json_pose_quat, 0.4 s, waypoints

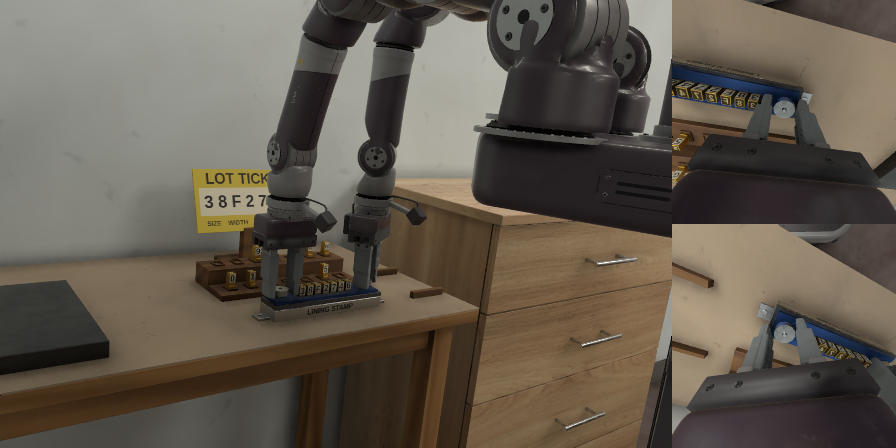R 396 -120 829, 0 -1 -100, -17 98 -1, 34. L 468 41 829, 1 0 -100, 38 92 0, 34. Base. Camera -80 825 1147, 49 -85 -21, -85 -52 10
{"right": {"position": [0.396, -0.120, 0.829], "rotation": [0.002, 0.088, -0.996, 0.005], "gripper": 0.034}, "left": {"position": [0.468, 0.041, 0.829], "rotation": [0.003, 0.195, 0.981, -0.001], "gripper": 0.034}, "base": [0.000, 0.000, 0.000]}

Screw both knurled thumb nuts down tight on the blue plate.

{"right": {"position": [0.397, -0.120, 0.829], "rotation": [0.004, 0.499, -0.867, 0.005]}, "left": {"position": [0.468, 0.041, 0.830], "rotation": [0.004, -0.238, 0.971, -0.003]}}
